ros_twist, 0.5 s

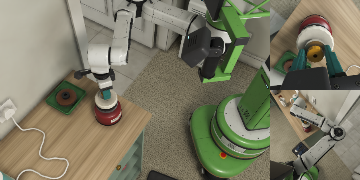R 788 73 182, 0 0 -100, -21 98 0, 41. Base. Camera 748 694 1080, -8 -56 -82, -99 14 0

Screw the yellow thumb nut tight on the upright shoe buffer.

twist: {linear: {x: 0.001, y: 0.000, z: 0.000}, angular: {x: 0.00, y: 0.00, z: -0.09}}
gripper: {position: 0.001}
cmd_vel: {linear: {x: 0.000, y: 0.000}, angular: {z: 0.000}}
